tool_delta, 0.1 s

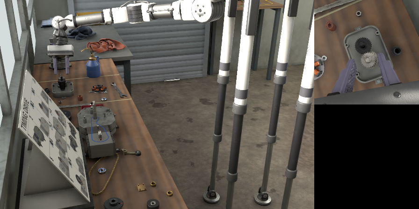R -439 597 1584, 5 88 -47, -99 -1 -11, 40. Base. Camera 690, 0 43 90, 100 0 0

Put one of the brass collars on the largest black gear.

R525477484500500500496 B500500500
